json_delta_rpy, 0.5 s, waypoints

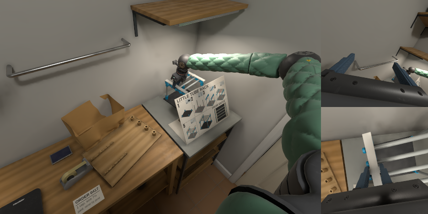R 874 -440 187, 26 10 -96, 36 -93 0, 29. L 617 334 680, 91 -40 -7, -39 -92 6, 110. Base. Head -22 45. Camera 131 -27 812, 66 -27 -71, -37 -93 0

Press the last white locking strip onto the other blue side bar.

{"right": {"position": {"x": 0.4, "y": -1.0, "z": -13.5}, "rotation": {"roll": 0.0, "pitch": 0.4, "yaw": 0.0}, "grip": 0.00}, "left": {"position": {"x": 2.8, "y": -1.5, "z": -0.8}, "rotation": {"roll": 0.0, "pitch": 0.1, "yaw": 0.0}}, "base": {"forward": 0.1, "left": -0.1, "turn_left": 0.0}, "head": {"pan": 0.1, "tilt": 0.0}}
